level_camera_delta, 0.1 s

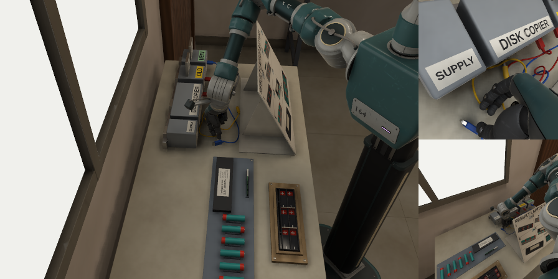R 33 985 1002, 20 93 -29, -30 34 89, 17, tips 15 31 125, 24 63 125, 6 62 125, -10 40 66, -21 39 60. Base. Camera 1012, 0 71 70, 100 -1 0

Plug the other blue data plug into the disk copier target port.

R500504500500500500501t500500500i500499500r500500500l501500499 B500500500
